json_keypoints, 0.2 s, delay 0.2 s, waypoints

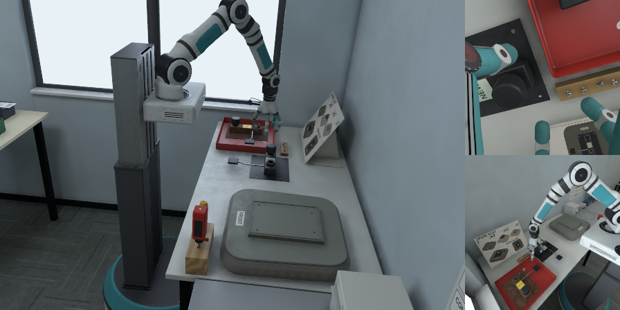R 461 349 153, 0 0 -100, 96 29 0, 85, tips 0 -50 147, 113 -37 129, 30 41 147, -30 41 147, -113 -36 129. Base. Camera 393 -1548 948, -4 89 -45, 100 8 5
{"arm": {"points": [461.1, 348.8, 272.9, 410.4, 334.1, 153.0, 511.2, 364.7, 152.9], "thumb": [0.0, -50.4, 146.7], "index": [112.8, -36.6, 129.1], "middle": [30.3, 41.3, 146.7], "ring": [-29.8, 40.7, 146.5], "little": [-112.8, -36.5, 129.1]}, "base": [0.0, 0.0, 0.000]}

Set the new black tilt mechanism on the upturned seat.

{"arm": {"points": [481.5, 255.7, 251.8, 429.3, 248.7, 131.8, 533.9, 262.3, 131.9], "thumb": [0.0, -50.6, 146.7], "index": [113.5, -36.7, 128.5], "middle": [30.5, 41.9, 146.6], "ring": [-29.8, 40.6, 146.5], "little": [-112.2, -36.2, 130.0]}, "base": [-0.1, -0.2, 0.000]}
